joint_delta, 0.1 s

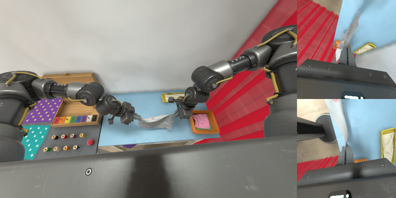R joints 96 35 -122 137 -54 -18 94, 348 -190 286, 0 21 -98, 100 -1 0, 2. L joints 76 32 -105 129 -39 -21 -88, 351 32 287, -1 -61 -79, 98 15 -13, 2. Torso joints 916. Base. Head -5 57. Camera 120 -6 838, 54 -5 -84, -9 -100 0

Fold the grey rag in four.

R500500500500500500500498 L500500500500500500499498 B500500500 E501500
